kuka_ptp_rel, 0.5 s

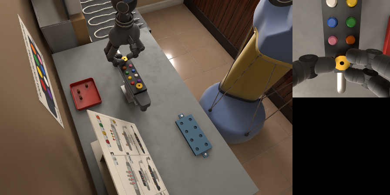R joints 5 116 -13 107 -76 20 154, 509 -755 160, -1 -4 -100, 67 -74 2, 12, tips 0 -19 158, 15 16 160, -15 16 160. Torso joints 582. Base. Camera 992 -527 769, -49 -12 -86, -34 94 6

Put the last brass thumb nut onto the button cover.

PTP_REL {A1 -1.12, A2 3.32, A3 -2.52, A4 0.48, A5 4.93, A6 2.19, A7 -46.43}
GRIP(23.1)
SET_thumb({thumb_x 0.0, thumb_y -4.3, thumb_z 0.0})
SET_index({index_x 0.0, index_y 4.3, index_z 0.2})
SET_middle({middle_x 0.0, middle_y 3.3, middle_z 0.2})
